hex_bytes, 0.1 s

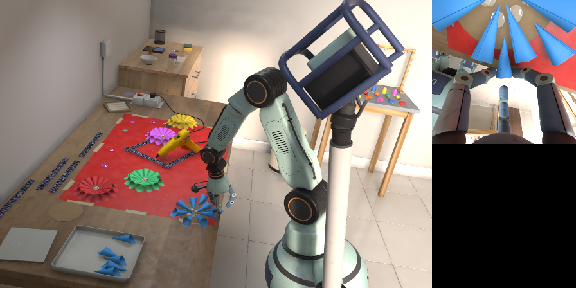R 140 950 1347, 24 97 8, 19 -13 97, 34, tips 0 -24 148, 20 13 146, -24 14 147. Base. Camera 1722, 6 45 89, 99 -13 0

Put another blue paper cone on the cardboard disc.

7F28097C1800800800B9F8008008008008008008187FE800800800800
